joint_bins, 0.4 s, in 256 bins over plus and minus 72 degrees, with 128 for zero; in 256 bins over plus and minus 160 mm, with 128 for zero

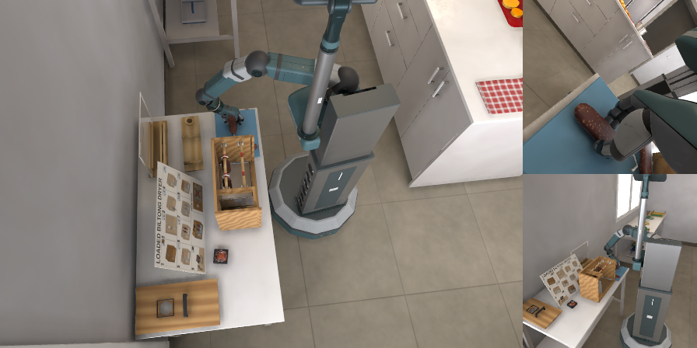R joints -68 75 67 76 164, 242 428 804, -17 2 -99, -17 -99 1, 32, tips 15 23 124, 21 69 125, 4 70 125. Torso joints 736. Base. Camera -739 566 2426, 38 -11 -92, -26 -96 1

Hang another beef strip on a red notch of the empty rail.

128 126 130 128 128 45 128 128 128 128 128 128 128 128 128 128 128 128 128
